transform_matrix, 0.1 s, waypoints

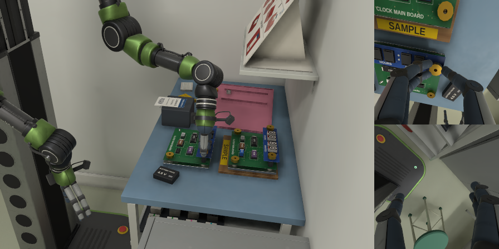R 147 -205 722, 26 -13 -96, 70 -65 28, 126, tips 0 -75 146, 12 74 147, -12 74 147. L 522 -46 873, 0 10 -100, 6 -99 -10, 16, tips 0 17 145, 12 -16 146, -12 -17 146. Base. Camera 602 -958 1503, -13 85 -51, 99 16 2
right matrix: 0.662 0.705 0.257 0.147 0.746 -0.653 -0.131 -0.205 0.075 0.278 -0.958 0.722; gripper: 0.126; thumb: 0.000 -0.075 0.146; index: 0.012 0.074 0.147; middle: -0.012 0.074 0.147
left matrix: 0.998 0.063 -0.004 0.522 0.063 -0.993 0.095 -0.046 0.002 -0.095 -0.995 0.873; gripper: 0.016; thumb: 0.000 0.017 0.145; index: 0.012 -0.016 0.146; middle: -0.012 -0.017 0.146
base: 0.000 0.000 0.000

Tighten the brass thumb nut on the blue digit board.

right matrix: 0.662 0.705 0.257 0.147 0.746 -0.653 -0.132 -0.205 0.075 0.279 -0.957 0.723
left matrix: 0.574 -0.816 0.072 0.520 -0.819 -0.571 0.053 -0.045 -0.002 -0.089 -0.996 0.873; gripper: 0.001; thumb: 0.000 0.007 0.141; index: 0.012 -0.009 0.144; middle: -0.012 -0.010 0.144
